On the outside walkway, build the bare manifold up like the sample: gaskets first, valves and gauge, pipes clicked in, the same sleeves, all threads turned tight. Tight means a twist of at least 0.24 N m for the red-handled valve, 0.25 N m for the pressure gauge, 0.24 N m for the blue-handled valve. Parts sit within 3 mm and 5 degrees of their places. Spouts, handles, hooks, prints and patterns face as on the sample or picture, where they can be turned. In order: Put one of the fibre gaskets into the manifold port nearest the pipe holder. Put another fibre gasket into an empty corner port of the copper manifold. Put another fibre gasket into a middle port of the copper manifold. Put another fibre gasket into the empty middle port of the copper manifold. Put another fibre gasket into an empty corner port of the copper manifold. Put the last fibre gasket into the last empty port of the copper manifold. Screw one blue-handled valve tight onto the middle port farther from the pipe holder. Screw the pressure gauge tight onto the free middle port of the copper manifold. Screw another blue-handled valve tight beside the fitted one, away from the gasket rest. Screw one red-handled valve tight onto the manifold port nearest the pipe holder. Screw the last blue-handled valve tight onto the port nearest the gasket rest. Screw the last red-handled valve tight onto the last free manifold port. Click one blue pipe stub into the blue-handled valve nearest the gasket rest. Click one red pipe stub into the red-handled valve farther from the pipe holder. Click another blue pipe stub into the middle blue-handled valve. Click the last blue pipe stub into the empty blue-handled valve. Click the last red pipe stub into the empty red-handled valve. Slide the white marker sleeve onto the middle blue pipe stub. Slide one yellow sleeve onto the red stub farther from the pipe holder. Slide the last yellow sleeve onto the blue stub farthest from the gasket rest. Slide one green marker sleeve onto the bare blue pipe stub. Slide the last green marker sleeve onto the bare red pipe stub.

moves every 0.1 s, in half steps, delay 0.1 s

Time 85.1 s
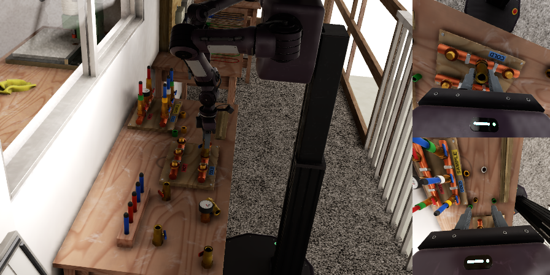C531 R502714729500600500600500490046e557622770 L515748648500600500514500401037e492625600

L501500496500492500500
L503500497500450500500
L502500499500406500500
L502502499500386500500
L501502498500384500500
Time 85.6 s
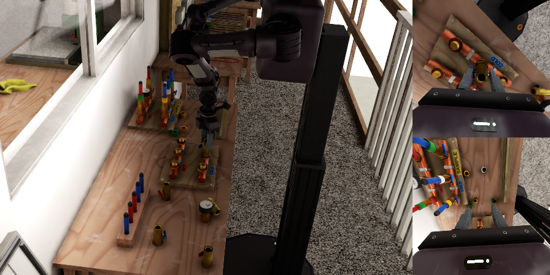C531 R502714729500600500600500490046e557622770 L515748648500600500557500418037e492629597

L501500498500384500500
L502500499500384500500
L502502499500384500500
L502502499500384500500
L501500498499384502500
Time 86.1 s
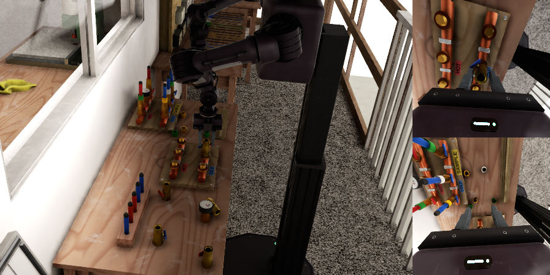C531 R502714729500600500600500490046e557622770 L515748648501600500599499514037e494641587

L501500498499384502500
L502500499500384500500
L502502499500384500500
L502502499500384500500
L502500499500384500500
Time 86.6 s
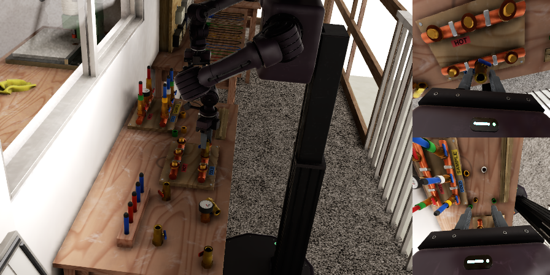C531 R502714729500600500600500490046e557622770 L515748648500600500532500595037e499652580

L502500499500386500500
L501500498500384500500e515520492
L501500498499384502500e504506499
L502500499499384502500e497496505
L502502501500384500500e499500502
